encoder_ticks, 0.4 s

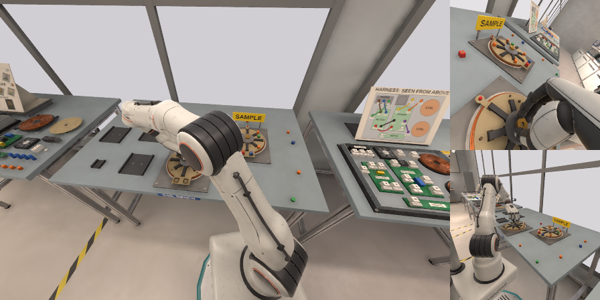R joints -40 32 79 -65 122 102, 528 268 61, 1 0 -100, -20 -98 0, 19, tips 22 46 176, 34 84 178, 9 87 178, -15 61 79, -31 59 72. Torso joints 424. Base. Head -8 47. Camera 21 148 630, 68 -10 -73, -14 -99 0
1588,2413,2946,1312,3441,3211,19,22,46,176,34,84,178,9,87,178,-15,61,79,-31,59,72,424,0,0,2048,1957,2582

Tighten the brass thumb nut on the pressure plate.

1700,2521,2773,1420,3704,3481,3,23,70,168,32,73,174,8,76,173,-15,61,79,-30,59,73,424,0,0,2048,1958,2583
